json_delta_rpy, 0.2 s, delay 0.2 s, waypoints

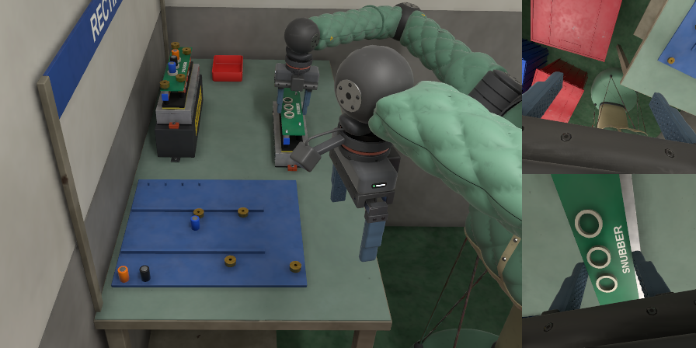R 492 -516 109, 7 -1 -100, -98 20 -7, 57. L 607 208 368, 0 0 -100, 0 -100 0, 110. Base. Camera 853 729 876, -17 -77 -61, -98 21 2

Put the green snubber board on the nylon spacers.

{"right": {"position": {"x": -0.4, "y": 0.0, "z": -0.8}, "rotation": {"roll": 0.0, "pitch": 0.4, "yaw": -0.8}, "grip": 0.61}, "left": {"position": {"x": -0.2, "y": 0.4, "z": 0.0}, "rotation": {"roll": -0.1, "pitch": -0.1, "yaw": 0.0}}, "base": {"forward": 0.2, "left": 0.4, "turn_left": 0.0}}
